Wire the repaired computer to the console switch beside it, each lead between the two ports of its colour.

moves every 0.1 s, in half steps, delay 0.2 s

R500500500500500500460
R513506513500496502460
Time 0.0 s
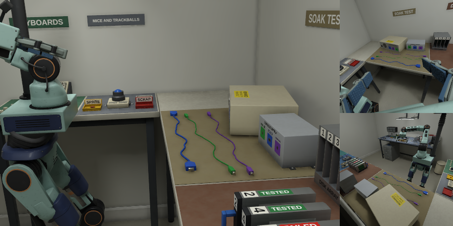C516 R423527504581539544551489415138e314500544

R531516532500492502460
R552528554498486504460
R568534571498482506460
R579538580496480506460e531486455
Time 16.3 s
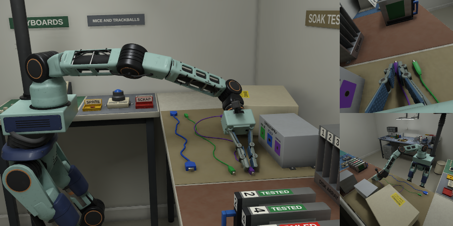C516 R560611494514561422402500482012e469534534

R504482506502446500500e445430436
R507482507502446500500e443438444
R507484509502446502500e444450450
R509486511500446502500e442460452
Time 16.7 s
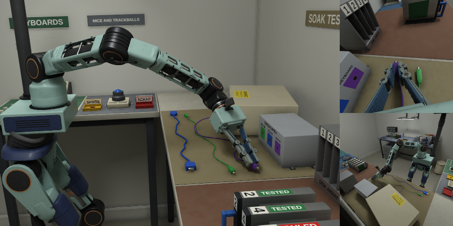C516 R561607495542561433415500447012e457519520

R511486513500446500500e446470456
R513488515502446500500e446486452
R513488515502446500500e446502448
R517488517502444498500
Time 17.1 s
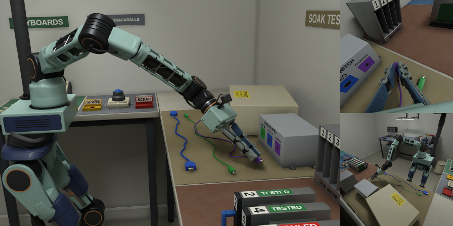C516 R563604497564562455443499418012e445513510

R522490520500444498500
R522492522500450500500
R524494524500454500500
R522496524502462498500
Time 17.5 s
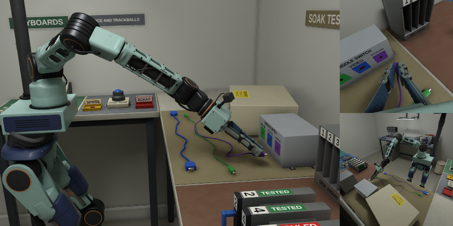C516 R567602501577562484480500402012e439512505

R518498519502474498500
R511500511500484500500
hold
hold
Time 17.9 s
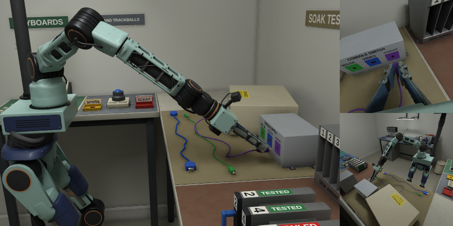C516 R571602506579561504505500400012e444509511

hold
R510498501
R518498501
R518500503e517504515
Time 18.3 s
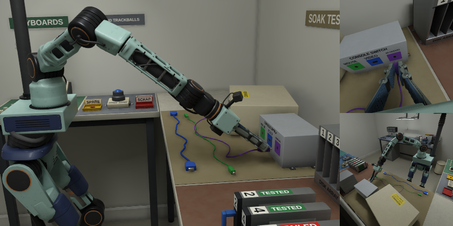C516 R572601506579561505507500400012e445509512

R514498501e511506507
R508498501e506504504
Re502502500
hold
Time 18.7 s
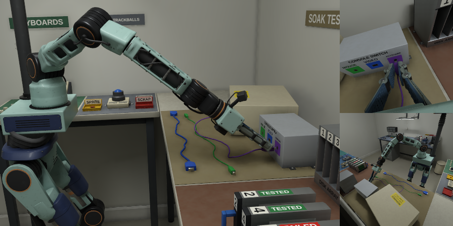C516 R575601506579561505507500400012e447510514

hold
hold
Re498504494
hold
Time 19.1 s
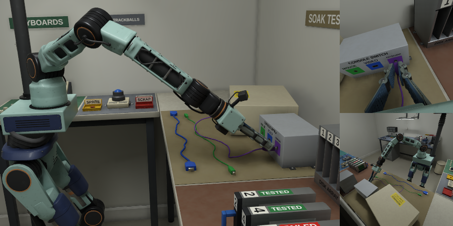C516 R575601506579561505507500400012e447510514

Re495506492
Re495508490
hold
R504500500500500504500e504502502
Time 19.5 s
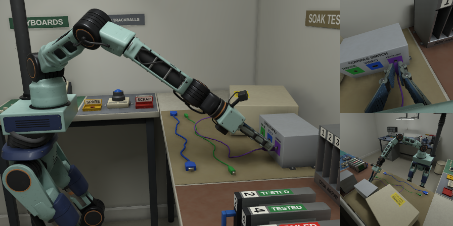C516 R575601506579561505507500400012e446511512

R508498501499498512500e516496519
R510498501499500518500e522498524
R512502501
R516506501
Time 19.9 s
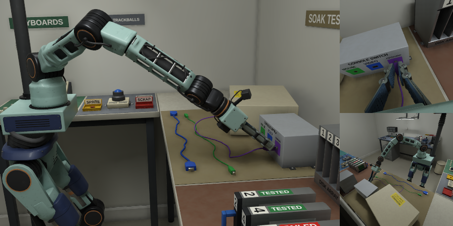C516 R577600506574567506507501400012e449511515

R520506500500500498500
R524508500
R526508502
R526508502500502496500
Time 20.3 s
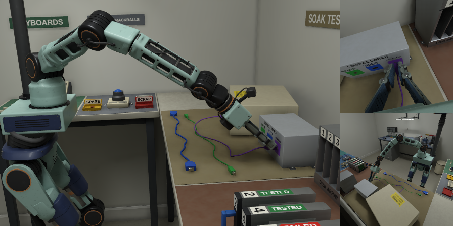C516 R578600506573568506507501400012e451512516

hold
hold
R516504501498502498500
R508500499498502500500
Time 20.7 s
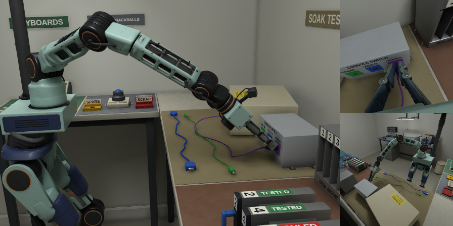C516 R578600506573568506507501400012e451513516

R502500500
R498500500
hold
hold
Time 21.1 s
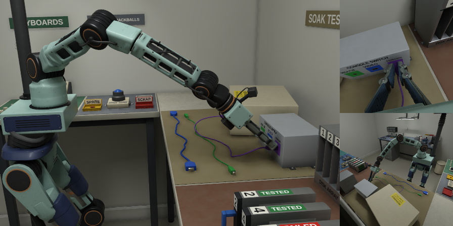C516 R578600507573568505506500400012e451511517

R498500500500500500540
hold
hold
hold
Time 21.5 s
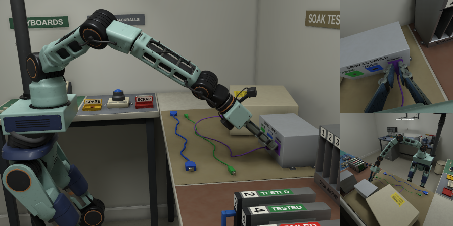C516 R578600506573568504506500400025e450511517

hold
hold
R498498500500500498500
R480480500501500490500
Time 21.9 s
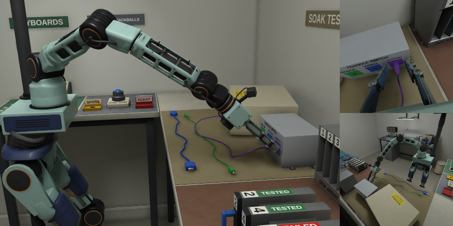C516 R578600506573568504506500400052e450511517

R458458497501504482500
R438444499500520476500
R429446510500536476500
R437466513501548488500e482420550
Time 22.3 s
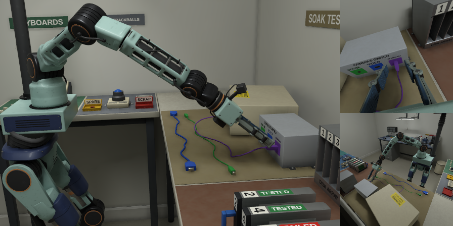C516 R570593506581559499499500400052e440503511

R451488510500554498500e514438573
R463504509500556504500e532462572
R467506511500558506500e534486551
R467508511502558506500e534512527
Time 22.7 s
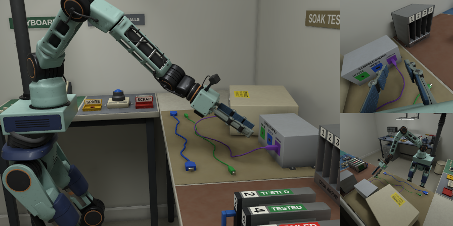C516 R559588509578554469463501407052e440490523

R467514513502558506500e537534507
R469516515502558504500e544554496
R471516514502556504500e548568492
R469520513504558504500e552580494
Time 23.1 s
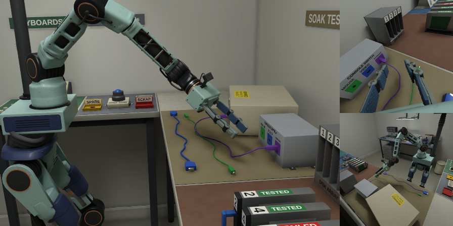C516 R551590511557557441427500431052e447496526

R470522506504556502500e553572512
R478530496504552502500e550560526
R485534485504546502500
R492534475504532502500
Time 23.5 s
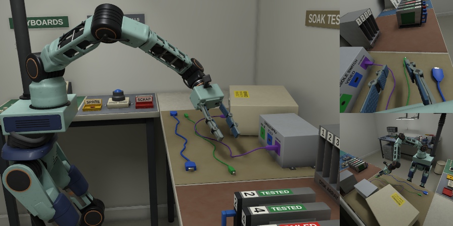C516 R545595513527561425406500466052e458510527

R500528472504516502500
R503516482502506500500
hold
hold
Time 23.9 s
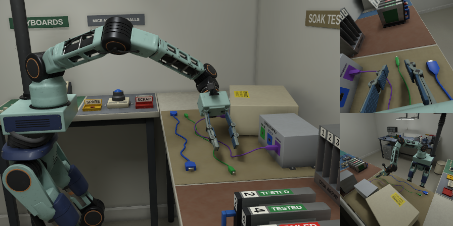C516 R544601508514563424402500482052e462518528

R500498500500500500500
hold
R502502498500500500477
R503508486
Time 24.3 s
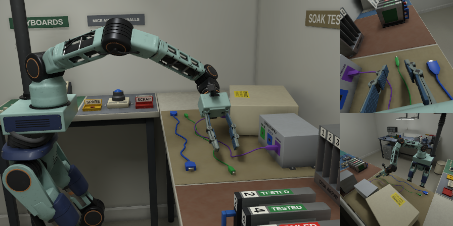C516 R544601508514563424402500482052e462518528

R506516469
R507526457
R506532455500502500500
R505534463
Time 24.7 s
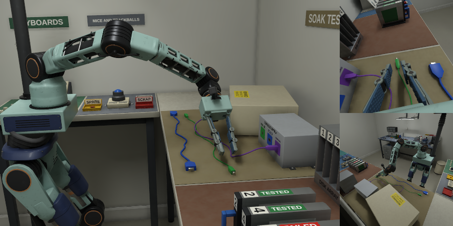C516 R545604502514563423402500482029e462520526

R504530474e502516496
R503524482
R503518492
R500512498
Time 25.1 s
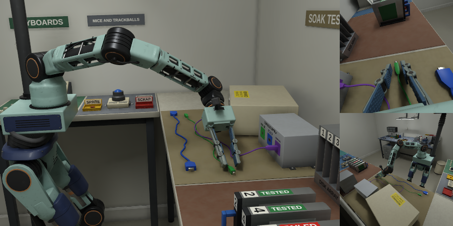C516 R546611496513563423401500483029e462525525

R500504500
hold
hold
R500500500502500500471
hold
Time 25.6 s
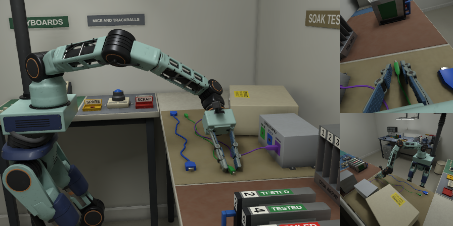C516 R546612495513563423401500483029e463526525

hold
hold
hold
hold
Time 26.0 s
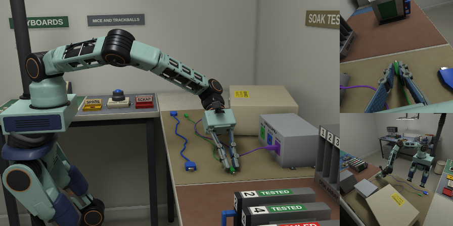C516 R546612495513563424401500483012e462526525

R500496502
R500470506500494500500
R503444514500484500500
R509434531500468500500e465430485
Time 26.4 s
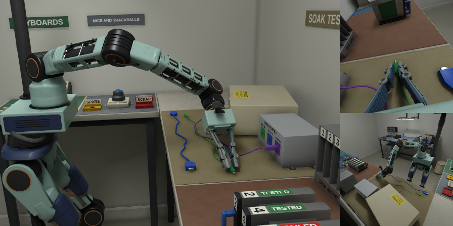C516 R546611496514563424402500482012e462524524

R514440553500452500500
R515458563498444500500
R515476563500444502500
R517488563500444502500e460462481
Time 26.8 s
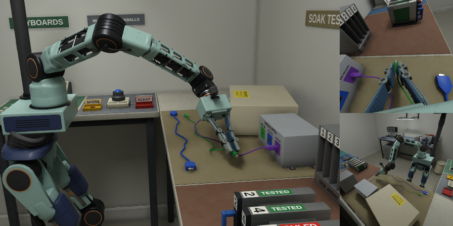C516 R548598504535563430410500456012e453509520

R517492567500444500500e462468481
R516494569502444500500e462476477
R517496567502444500500e464484475
R517498565502442500500e466490475
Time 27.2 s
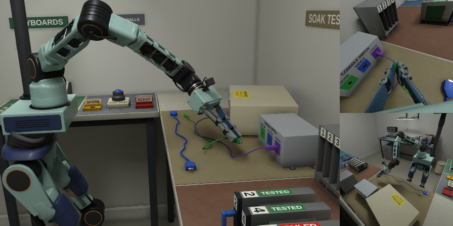C516 R552595518560563450436499423012e445503516

R519498567502442498500e472496476
R523502564502442500500
R529510560500444500500
R542526543500452500500
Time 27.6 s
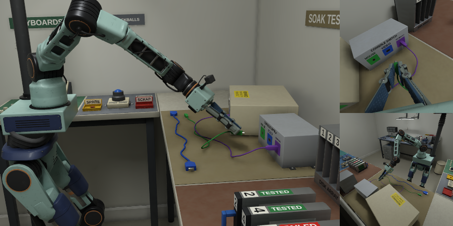C516 R556595532575563479473500404012e439501512

R552536526502466498500
R555530514502480498500
R546514504
R526504500
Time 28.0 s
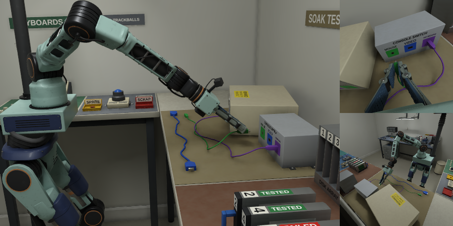C516 R565600541578563504505500400012e443508511

hold
R502500498500500500500
hold
hold
